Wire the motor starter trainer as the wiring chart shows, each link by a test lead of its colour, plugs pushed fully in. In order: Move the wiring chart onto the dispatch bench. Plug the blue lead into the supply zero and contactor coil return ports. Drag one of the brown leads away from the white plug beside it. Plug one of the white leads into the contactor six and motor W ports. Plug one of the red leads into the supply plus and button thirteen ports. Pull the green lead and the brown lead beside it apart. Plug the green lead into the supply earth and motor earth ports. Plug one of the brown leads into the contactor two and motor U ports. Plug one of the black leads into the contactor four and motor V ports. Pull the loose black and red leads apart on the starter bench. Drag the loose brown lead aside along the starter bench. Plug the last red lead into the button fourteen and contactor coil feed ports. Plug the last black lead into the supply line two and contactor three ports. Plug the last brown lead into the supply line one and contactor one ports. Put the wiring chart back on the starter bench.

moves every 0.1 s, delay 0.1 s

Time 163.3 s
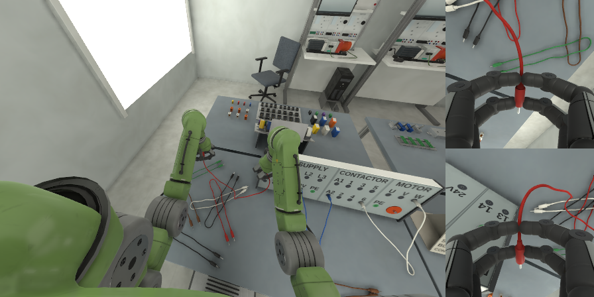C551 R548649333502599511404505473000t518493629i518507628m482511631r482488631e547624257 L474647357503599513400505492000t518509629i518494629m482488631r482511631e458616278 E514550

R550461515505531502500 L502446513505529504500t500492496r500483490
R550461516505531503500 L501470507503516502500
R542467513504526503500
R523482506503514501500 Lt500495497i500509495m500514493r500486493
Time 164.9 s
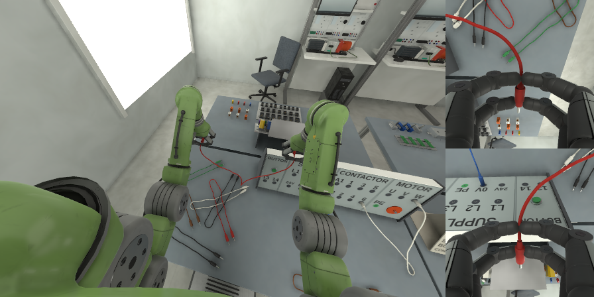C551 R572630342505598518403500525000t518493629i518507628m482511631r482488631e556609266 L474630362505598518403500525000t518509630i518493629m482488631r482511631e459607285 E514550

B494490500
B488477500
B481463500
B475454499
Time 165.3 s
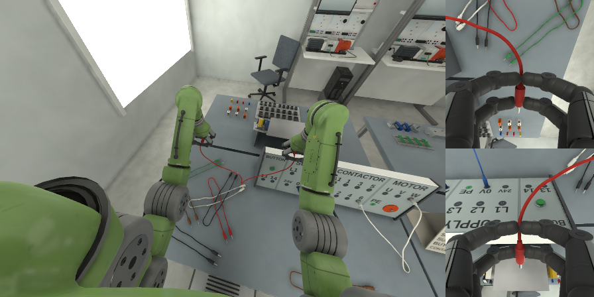C551 R573630340505598518403501525000t518493629i518507628m482511631r482488631e557609264 L475631361506598517403501525000t518509630i518493629m482488631r482511631e460607284 E514550

B472448499
B472448499
B474451500
L495502503500500500500 B479460500
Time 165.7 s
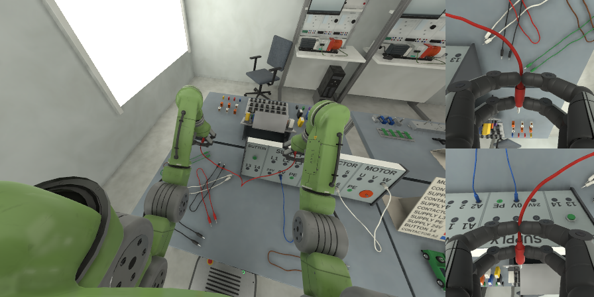C551 R572630342504598519403499525000t518493629i518507628m482511631r482488631e552609269 L474629362504598518403500525000t518509630i518493629m482488631r482511631e455607288 E514550

B485472500
L494502504 B493487500
hold
hold
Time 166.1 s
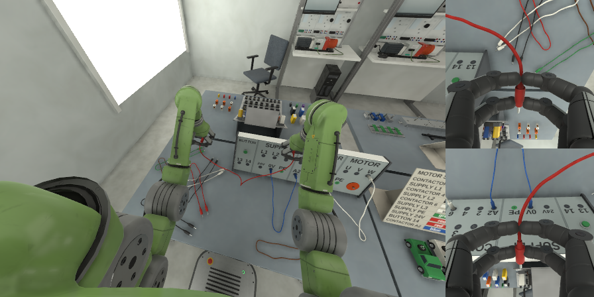C551 R571630343504598518403499525000t518493629i518507628m482511631r482488631e553609268 L473630363504598518403499525000t518509630i518493629m482488631r482511631e456608287 E514550

hold
hold
hold
hold
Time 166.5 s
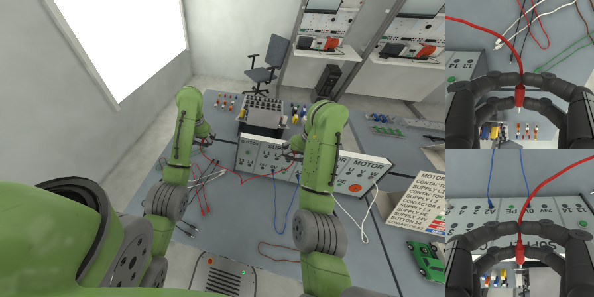C551 R572630341505598518403500525000t518493629i518507628m482511631r482488631e557609265 L475630362505598518403500525000t518509630i518493629m482488631r482511631e460607284 E514550

hold
hold
hold
hold
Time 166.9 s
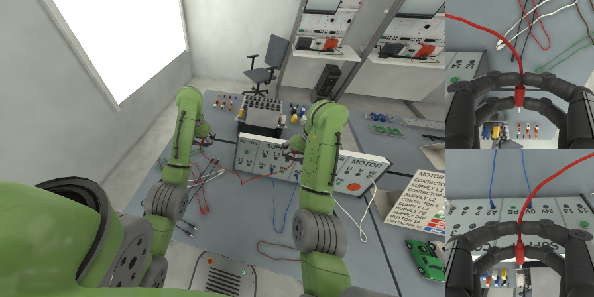C551 R572630342504598518403500525000t518493629i518507628m482511631r482488631e555609266 L474630362504598518403500525000t518509630i518493629m482488631r482511631e458608285 E514550

hold
R490519497496500501500e496505500 L515514491494500501500
R479539496492500502500 L530529484488500503500
R474549496489500503500 L537538482486500504500
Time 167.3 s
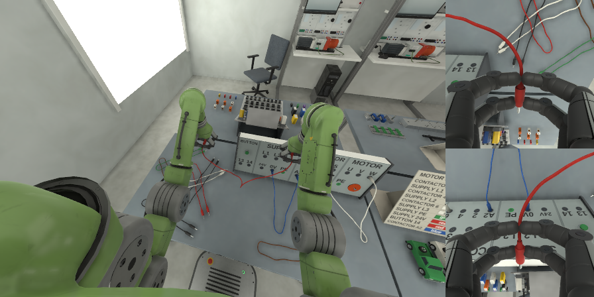C551 R569636341504599514403500525000t518493629i518507628m482511631r482488631e556610266 L478635360503599512403500525000t518509630i518493629m482488631r482511631e460608285 E514550

R474549497489500503500 L537538484486500504500t500494496i500509495m500515492r500485492
R474548498490500503500 L537538484486500503500t500493496i500511494m500516491r500484491
R473548497490500503500 L533534484487500503500t500492495i500512493m500518490r500483490
R473548496490500503500 L520521488491500501500
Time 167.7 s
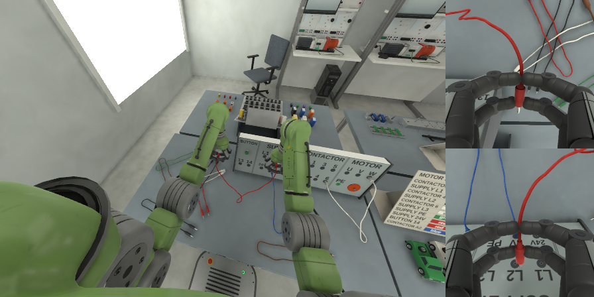C551 R558657340500600498403500525000t518493629i518507628m482511631r482488631e552618267 L493651353497600492403499525000t518509630i518494629m482488631r482511631e466607287 E514550

R474547497490500503500 L507507494497500500500
R480542503492500502500
R487535510495500501500 L499499498t500495497i500508496m500514493r500486493
R496527516498500501500
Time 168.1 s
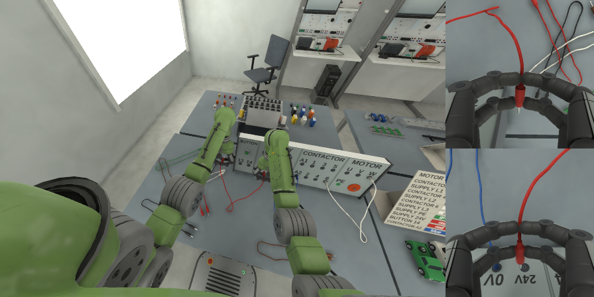C551 R549676340497599484403501525000t518493629i518507628m482511631r482488631e549625273 L497655350496599487403500525000t518509630i518494629m482489632r482511631e469607289 E514550

R502518518
R504509513 Lt500494496i500508495m500514492
hold
hold
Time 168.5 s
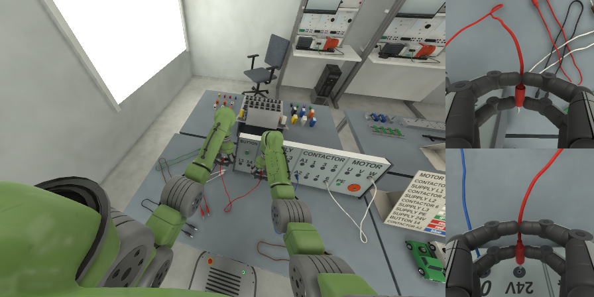C551 R548684346496598482403501525000t518493629i518507628m482511631r482488631e549625279 L497655350496599487403500525000t518509630i518494629m482488632r482511632e469607288 E514550

hold
hold
hold
hold
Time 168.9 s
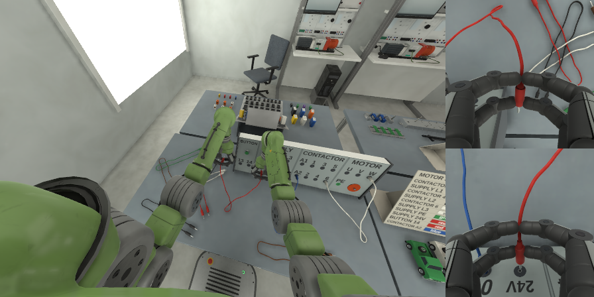C551 R549683347496598483403500525000t518493629i518507628m482511631r482488631e549626280 L497655350497599487403500525000t518509630i518494629m482488632r482511632e469607289 E514550

R501499499
hold
hold
hold
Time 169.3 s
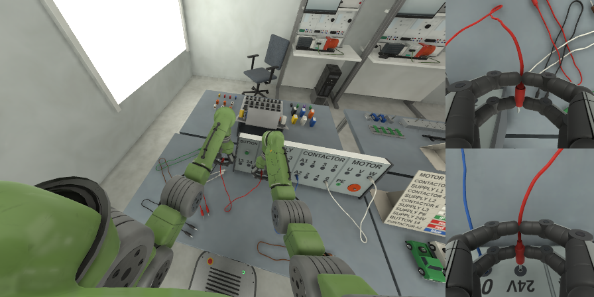C551 R549683346496598483403500525000t518493629i518507628m482511631r482488631e549626279 L497655350497599487403500525000t518509630i518494629m482488632r482511632e469607289 E514550

R501503503
R502507507501501500500
R502507508
R502506506
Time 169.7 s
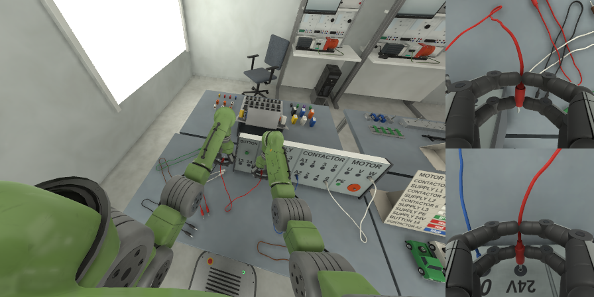C551 R550685349496599484403500526000t518493629i518507628m482511631r482488631e550626281 L497655350497599487403500525000t518509630i518494629m482488632r482511632e469607289 E514550

R502504504
R501503504
R501501505
R501499506
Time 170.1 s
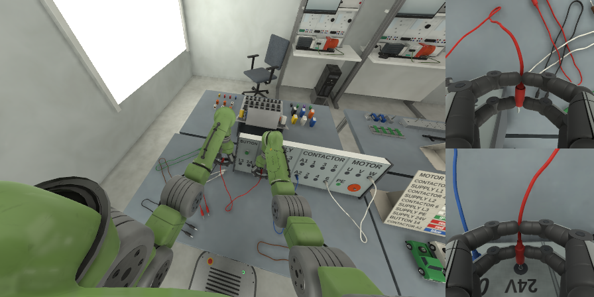C551 R550687351496599484403500526000t518493629i518507628m482511631r482488631e550625283 L497655350497599487403500525000t518509630i518494629m482488632r482511632e469607289 E514550

R502499506
R502500507
R503501508
R503500508
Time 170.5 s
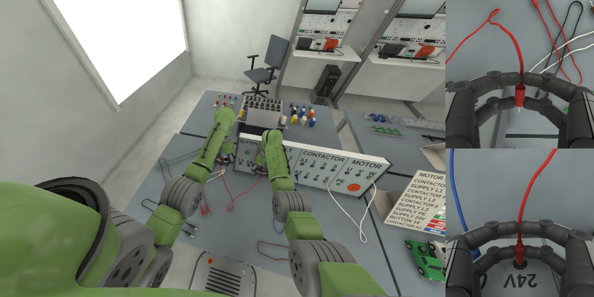C551 R551688354496599483403500526000t518493629i518507628m482511631r482488631e550623287 L497655351497599487403500525000t518509630i518494629m482488632r482511632e469607289 E514550

hold
hold
hold
R501498503
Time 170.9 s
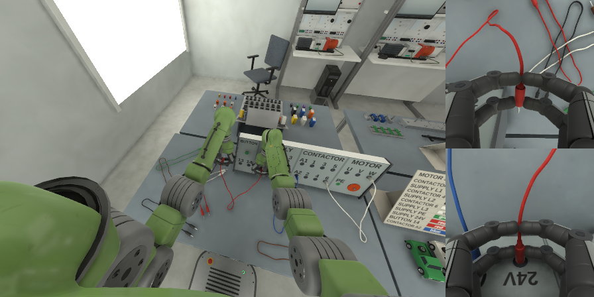C551 R551688355496599484403500526000t518493629i518507628m482511631r482488631e551622289 L497655351497599487403500525000t518509630i518494629m482488632r482511632e469607290 E514550

hold
R501498502
R501499500t500503497i500494496m500489493r500512493 L499500500
R500499499500500500500t500496500i500503500m500499498r500502497
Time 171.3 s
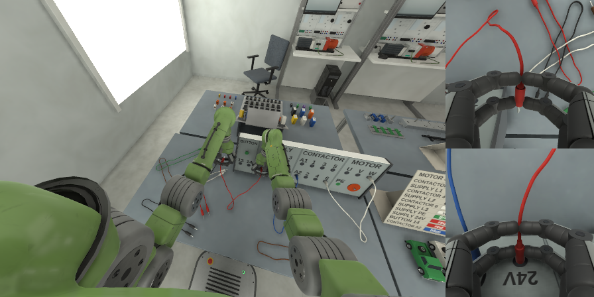C551 R551688355496599484403500526000t518493629i518507628m482511631r482488631e551622289 L497655351497599487403500525000t518509630i518494629m482488632r482511632e469607290 E514550

R500499499t500491501i500510502m500505500r500495499 L499500500
R500498499t500490502i500511503m500506500r500494500
R500491498i500509502m500506500r500495500
R499482497t500498501i500503501m500503500 L501500498
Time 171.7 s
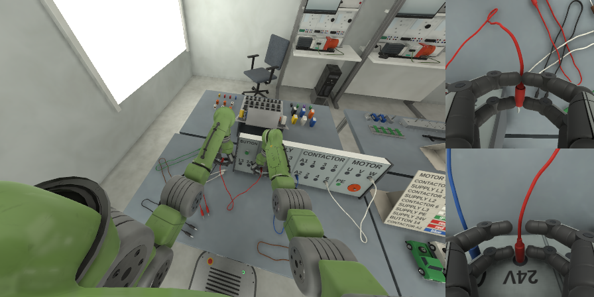C551 R551688355496599484403500526017t518483630i518516630m482516630r482484631e550622287 L496655350497599487403500525000t518509630i518494629m482488632r482511632e468607289 E514550

R499472494r500499500e500497501 L508509496e503500501
R498464490e500499500 L518520494e507503500
R499459485r500501500e500500499 L530534492i500509495m500515492r500485492e512512501
R502456480 L538543492t500493496i500510494m500516491r500484491
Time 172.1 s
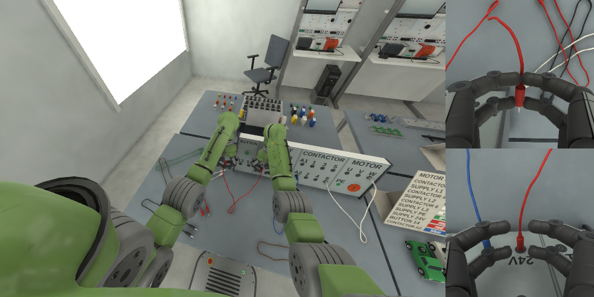C551 R551676352496599484403500526019t518482631i518518631m482518630r482482631e550622286 L502661349496599486403500525000t518509630i518494629m482488632r482511632e470608289 E514550

R513459473 L538546497t500492495i500512493m500517490r500483490
R526464465 L534542504t500491494i500512492m500518489r500482489
R536470460 L524532513
R537475461 L514522518
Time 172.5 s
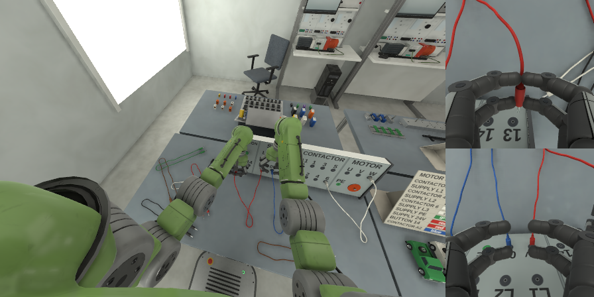C551 R558659341496599486403499526019t518482631i518518631m482518630r482483631e552616276 L516679350496599485403499525000t518509630i518494629m482488632r482511632e477615292 E514550

R524485474497499500500 L506511513
Re503475494
R500499498 L498500501501501499500
Lt500494496i500508495m500514492r500486492
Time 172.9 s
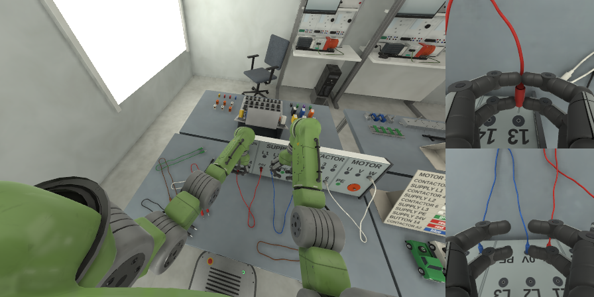C551 R566654333495599484403500525019t518482631i518518631m482518630r482483631e555608268 L518684355496599486403500525000t518508630i518494629m482488632r482511632e480615298 E514550

hold
hold
Re500487498
L500499498
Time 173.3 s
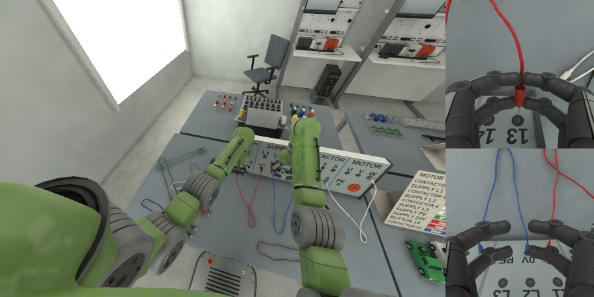C551 R566654332496598483403500525019t518482631i518518631m482518630r482483631e555608268 L518684355496599486403500526000t518509630i518494629m482488632r482511632e480616297 E514550

R500499498 L500499498
Re500487497
hold
hold
L501502503502498500500
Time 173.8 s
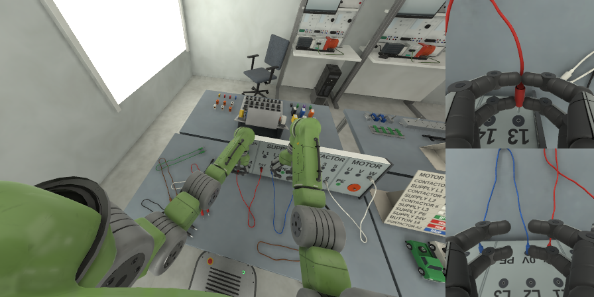C551 R566654332496598483403500525019t518482631i518518631m482518630r482483631e555608268 L518684354496599486403500526000t518509630i518494629m482488632r482511632e480616297 E514550

L502506508503497499500
L503507510504498499500
L503507510504498499500i500510494m500516491r500485491
L503506509503498499500t500492495i500511493m500517490r500483490
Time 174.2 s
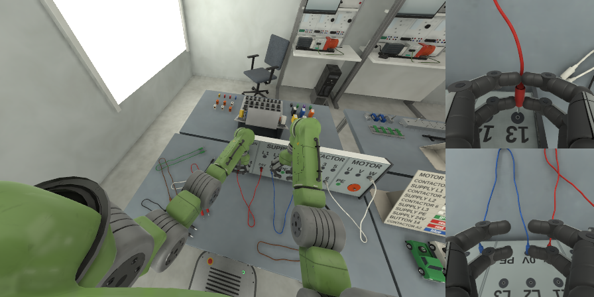C551 R566654332496598483403500525019t518482631i518518631m482518630r482483631e555608268 L520686358497599490403500523000t518509630i518494629m482488632r482511632e481616298 E514550

L502506508503498499500i500512492m500518489r500482489
L501505506t500493496i500510494m500516491r500484491
L501505504t500494496i500508495m500514492r500486492
L501502504
